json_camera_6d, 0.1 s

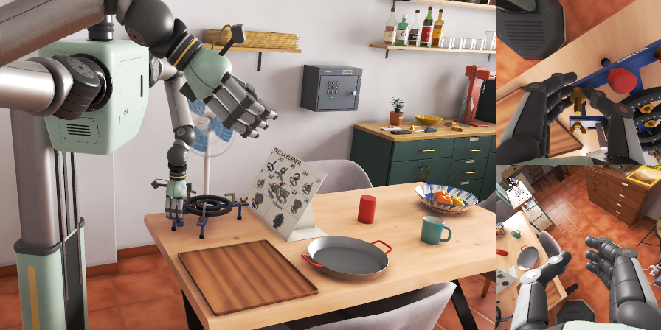R 21 -82 771, 76 62 20, -14 46 -87, 22, tips 0 -20 144, 23 19 147, 0 19 147, -23 19 147. L -265 189 1715, -6 95 29, 16 -28 95, 15, tips 0 18 145, 23 -11 145, 0 -15 146, -23 -13 146. Base. Camera 789, 6 -95 -29
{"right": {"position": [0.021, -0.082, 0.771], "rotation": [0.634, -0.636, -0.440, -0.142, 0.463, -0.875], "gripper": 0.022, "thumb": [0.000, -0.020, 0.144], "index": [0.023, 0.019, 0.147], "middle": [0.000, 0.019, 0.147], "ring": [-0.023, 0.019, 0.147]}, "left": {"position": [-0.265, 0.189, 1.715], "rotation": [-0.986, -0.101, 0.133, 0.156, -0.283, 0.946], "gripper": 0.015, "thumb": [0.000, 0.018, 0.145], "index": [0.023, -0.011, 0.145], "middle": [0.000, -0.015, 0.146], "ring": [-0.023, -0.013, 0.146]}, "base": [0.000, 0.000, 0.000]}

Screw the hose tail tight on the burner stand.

{"right": {"position": [0.021, -0.081, 0.771], "rotation": [0.634, -0.636, -0.440, -0.142, 0.463, -0.875], "gripper": 0.022, "thumb": [0.000, -0.020, 0.144], "index": [0.023, 0.019, 0.147], "middle": [0.000, 0.019, 0.147], "ring": [-0.023, 0.019, 0.147]}, "left": {"position": [-0.264, 0.189, 1.714], "rotation": [-0.985, -0.096, 0.143, 0.165, -0.280, 0.946], "gripper": 0.000, "thumb": [0.000, 0.004, 0.139], "index": [0.023, -0.008, 0.144], "middle": [0.000, -0.008, 0.143], "ring": [-0.023, -0.006, 0.143]}, "base": [0.000, 0.000, 0.000]}
